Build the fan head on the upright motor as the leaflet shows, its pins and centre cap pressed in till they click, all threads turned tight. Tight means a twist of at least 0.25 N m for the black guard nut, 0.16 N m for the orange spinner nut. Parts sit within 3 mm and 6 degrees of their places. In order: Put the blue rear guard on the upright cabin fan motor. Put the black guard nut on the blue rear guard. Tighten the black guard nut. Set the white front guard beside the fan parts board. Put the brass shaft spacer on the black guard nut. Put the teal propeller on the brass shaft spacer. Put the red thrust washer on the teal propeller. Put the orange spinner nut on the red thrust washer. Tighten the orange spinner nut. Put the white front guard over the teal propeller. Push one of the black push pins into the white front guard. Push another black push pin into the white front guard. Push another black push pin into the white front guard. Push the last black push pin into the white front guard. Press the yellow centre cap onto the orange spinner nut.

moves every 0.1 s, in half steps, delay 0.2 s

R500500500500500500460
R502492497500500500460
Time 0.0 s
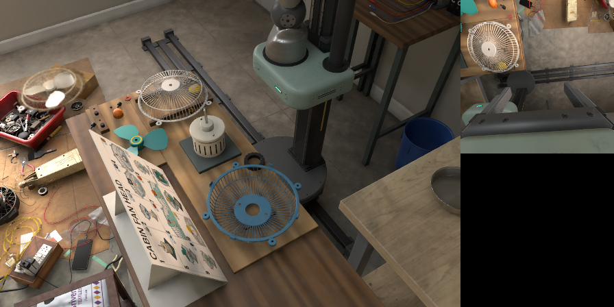C549 R435666582500600500454500589110e521585562

R503480492500500500460
R508482469497498498462
R515500438493496496500
R522516413494494494500
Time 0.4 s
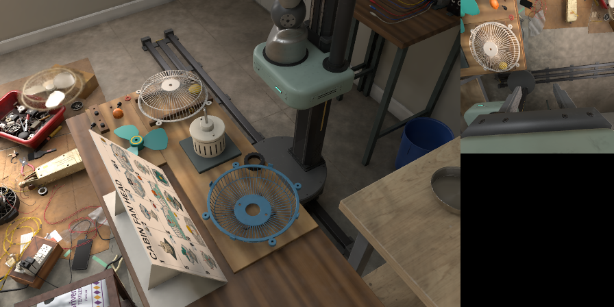C549 R436663579500600499453501588037e522584562

R524520403493494493500
R523520400492494494500
R525522401492494494500
R526522400490492493500
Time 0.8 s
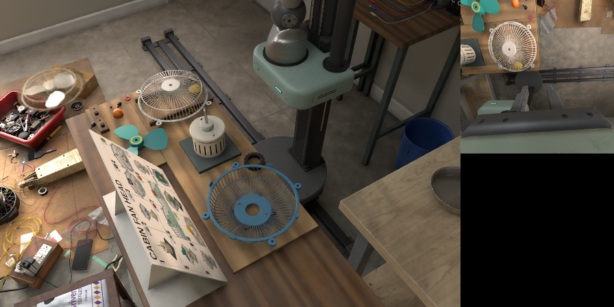C549 R441667559505600494450508586037e525584559

R525522401490492493500
R525522401492494494500
R525522401492494494500
R525522401490494493500
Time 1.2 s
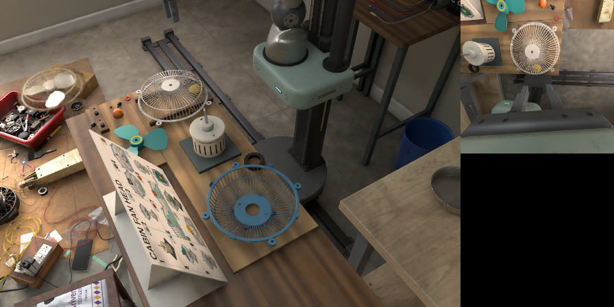C549 R447672537510599488446515583037e526584557

R523520400490494493500
R525520401490494493500
R525522401492494494500
R525522401492494494500
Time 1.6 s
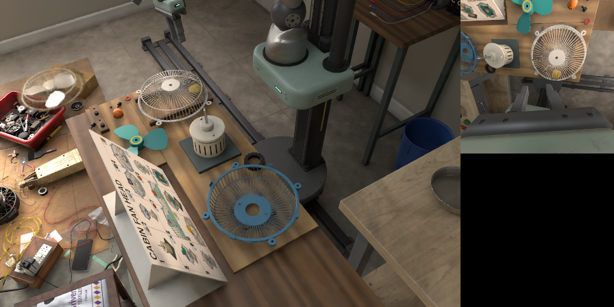C549 R452676518515597483443522579037e523584555

R525520401489494495500
R523520400489494495500
R525522401491494496500
R524524403492496497500
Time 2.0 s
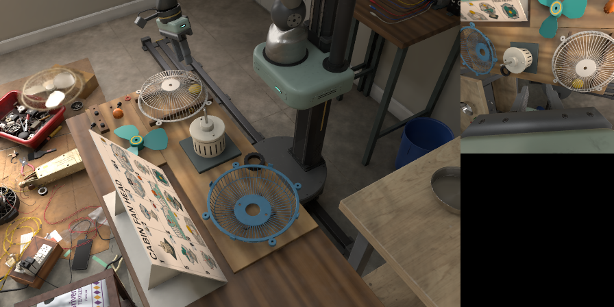C549 R459681493521595477440531574037e516586550

R525524404492496497500
R525526404495496497500
R527530405497498498500
R529532406
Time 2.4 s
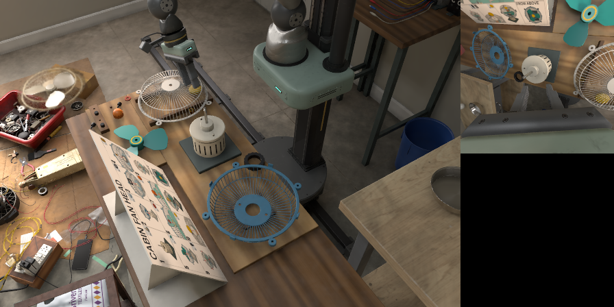C549 R464686472524593473439536570037e508589542

R529534409497500501500
R528534408
R528534408
R529540413
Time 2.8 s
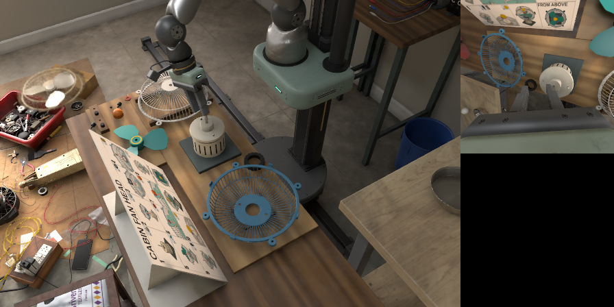C549 R471694451525593472439537570037e502595532

R528550422
R525564440
R525578459
R521576473
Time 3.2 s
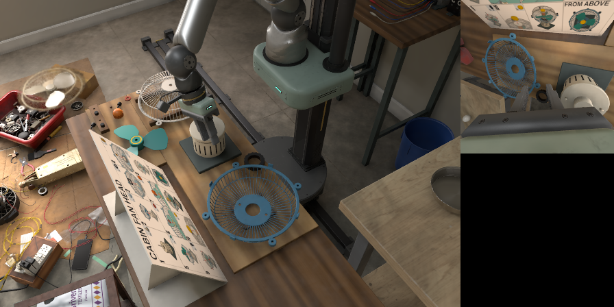C549 R477705434525593472439537570037e497602519

R518568481
R514550486
R509534489
R503520495
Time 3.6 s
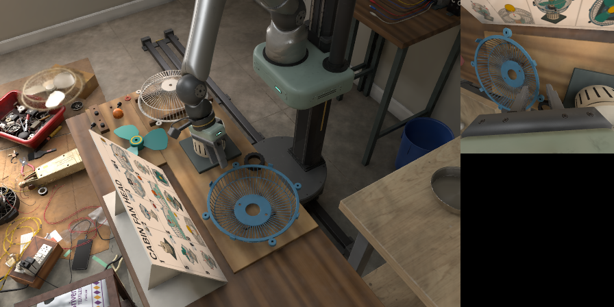C549 R481720429525593472439537570037e493609512

R501508498
hold
hold
hold
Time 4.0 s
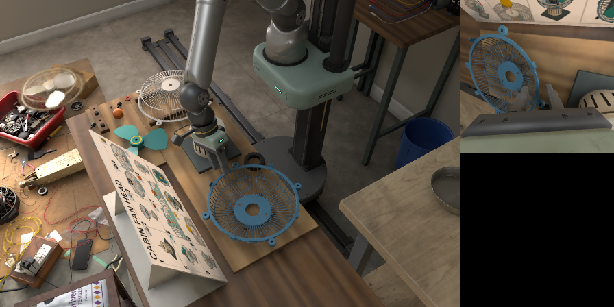C549 R482722429524593472439537570037e493610510

R505514496
R507528493499498497500
R508532491
R506528492500500500500
R507522493
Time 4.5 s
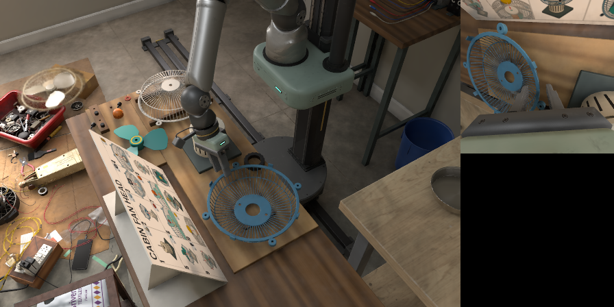C549 R483725428525593472438538569037e492612509

R506518494
R503514495
R503512495
R501508498
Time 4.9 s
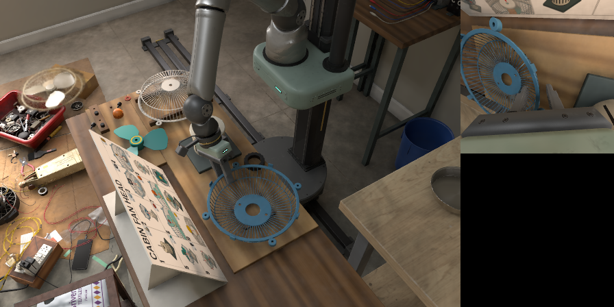C549 R484731426525593472439538569037e490616506

hold
hold
hold
R500500500500500500464
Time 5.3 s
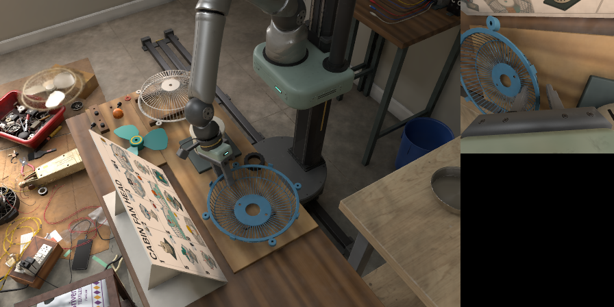C549 R485732426525593472438538569037e490616505

hold
hold
hold
R500490500
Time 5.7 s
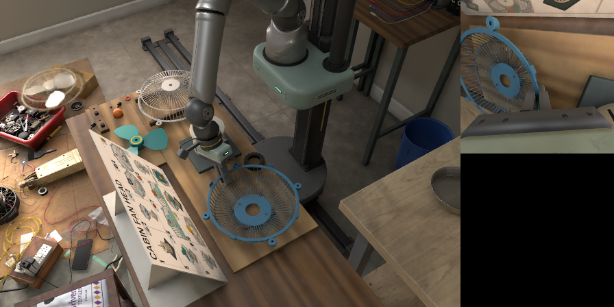C549 R484732426525593472439538569007e490616505

R500474500
R501464498
R501464498
R500476500
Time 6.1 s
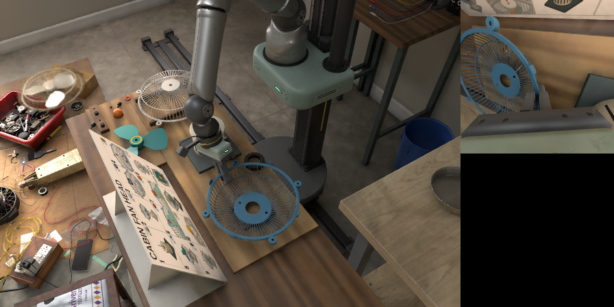C549 R484729426525593472438537569007e491615506

R500488500
hold
hold
hold
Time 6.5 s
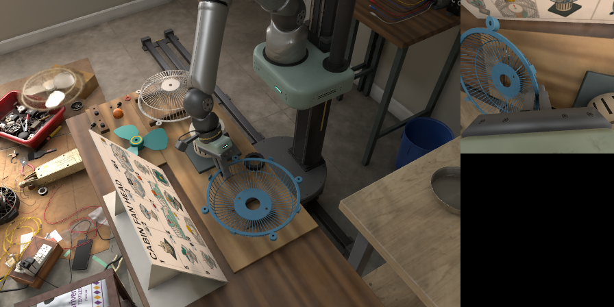C549 R485725426525593472438537569007e493612508

hold
R499480502
R497460508497502498500
R494444523497508498500
R491438539498514499500
R487438556501520498500
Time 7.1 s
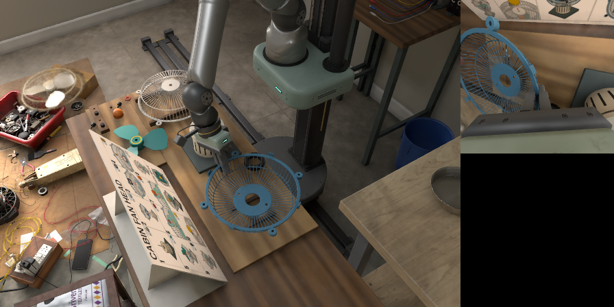C549 R484719427525592471439538570007e494610510

R483440565501524498500
R481442569498524499500
R484442571498524499500
R484444571499524497500
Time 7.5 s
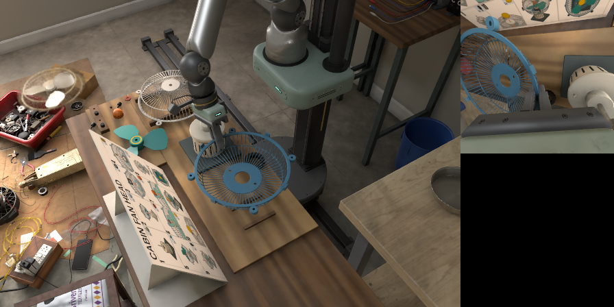C549 R481706440520593468451538579007e501599522

R482444570501526498500
R482444570500526500500
R481442572498524499500
R481442572498524499500
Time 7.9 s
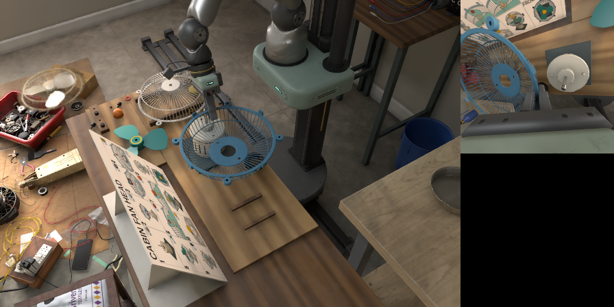C549 R476692457513593464470538588007e514588539

R481446572501524498500
R483460573500520500500
R482478574498516499500
R481500579498510499500
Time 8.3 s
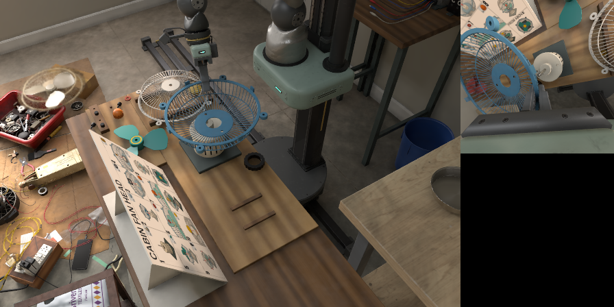C549 R472681473507593463486538591007e527584549

R481520579
R486536565
R490546544
R494550523
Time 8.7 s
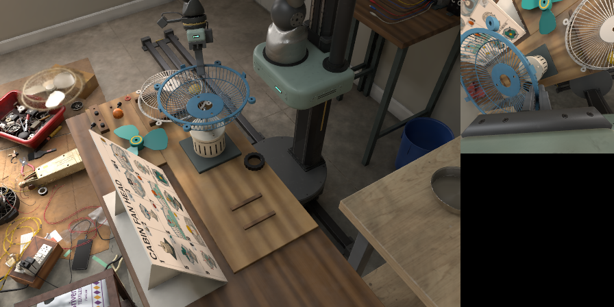C549 R468685490506592462490538592007e530583553

R498550506
R502550501
R503548499
R501538498
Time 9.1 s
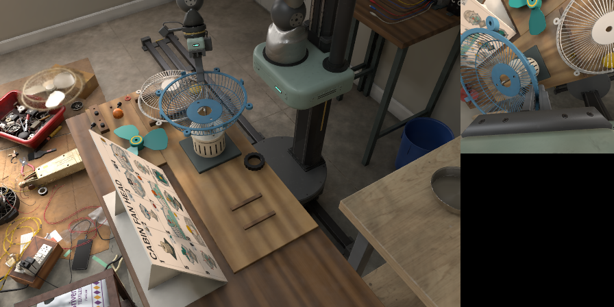C549 R468696493506593463490538592007e524584551

R500528500
R500514500
hold
hold
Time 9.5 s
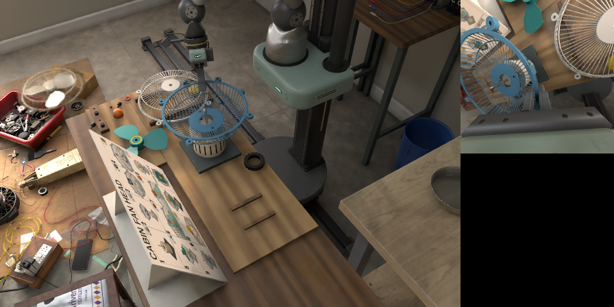C549 R468703493506593463490538592007e520585549

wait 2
R503502499499502502500
R504504501
R503506499
R500508500497500501500
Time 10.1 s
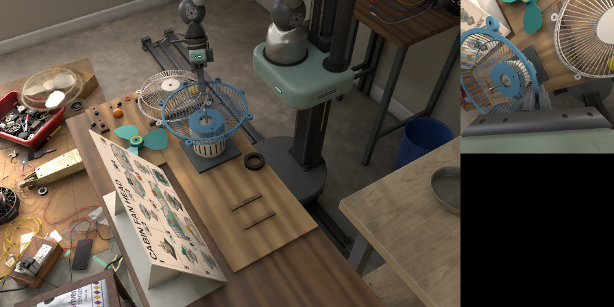C549 R468703493505593463490537592007e520585549

R500510500
R500510500
R498510499
R500510500
